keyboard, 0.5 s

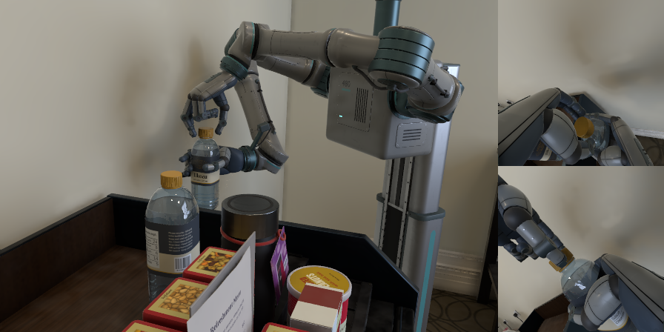R -112 275 944, -40 5 -91, -91 -9 40, 34, tips 14 20 121, 21 79 123, 3 60 123, -12 70 119, -28 93 103. L -94 203 975, 1 100 -1, 95 -1 32, 43, tips 15 -18 122, 23 -77 123, 6 -77 123, -9 -31 78, -18 -32 69. Camera 447, 1 28 96, 100 -2 0

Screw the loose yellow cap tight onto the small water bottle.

R> x15 L> a1 r1 s1 q11
